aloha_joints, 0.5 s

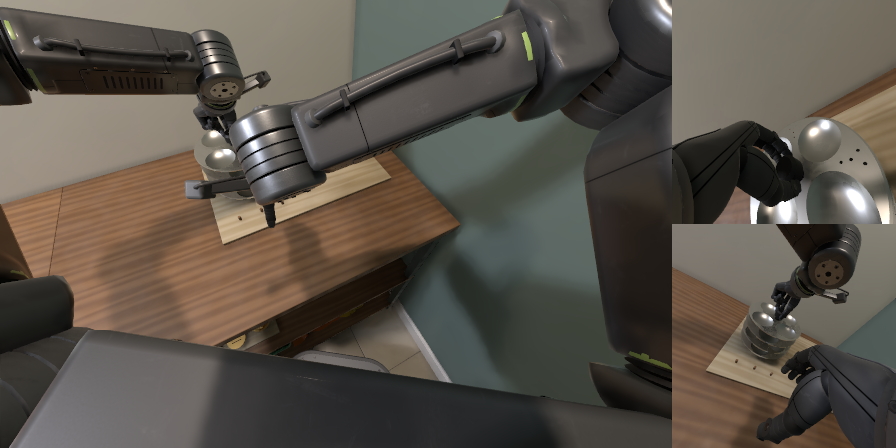R joints 115 2 -98 117 70 -70 108, 359 153 184, -6 17 -98, 95 32 0, 64, tips 12 1 105, 18 77 105, 3 77 105, -11 78 102, -23 77 91. L joints 123 46 -130 102 72 -80 107, 560 311 154, 0 0 -100, -60 -80 0, 24, tips 12 -20 104, 20 -58 105, 5 -57 105, -8 -34 52, -18 -34 47. Torso joints 664. Base. Camera 123 10 502, 55 7 -83, 13 -99 0
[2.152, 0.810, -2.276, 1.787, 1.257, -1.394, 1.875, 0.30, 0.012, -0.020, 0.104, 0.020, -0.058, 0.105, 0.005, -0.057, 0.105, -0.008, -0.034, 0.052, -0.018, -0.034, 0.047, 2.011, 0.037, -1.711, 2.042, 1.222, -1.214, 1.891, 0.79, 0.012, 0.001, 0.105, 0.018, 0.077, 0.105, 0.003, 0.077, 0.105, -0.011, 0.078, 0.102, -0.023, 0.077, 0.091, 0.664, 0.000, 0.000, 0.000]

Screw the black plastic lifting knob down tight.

[2.130, 1.050, -2.216, 1.868, 1.188, -1.022, 1.163, 0.12, 0.015, -0.046, 0.095, 0.018, -0.044, 0.101, 0.004, -0.044, 0.099, -0.008, -0.034, 0.049, -0.018, -0.034, 0.044, 2.008, 0.037, -1.714, 2.037, 1.221, -1.211, 1.886, 0.80, 0.012, 0.001, 0.105, 0.018, 0.077, 0.105, 0.003, 0.078, 0.105, -0.010, 0.078, 0.102, -0.023, 0.079, 0.090, 0.664, 0.000, 0.000, 0.000]
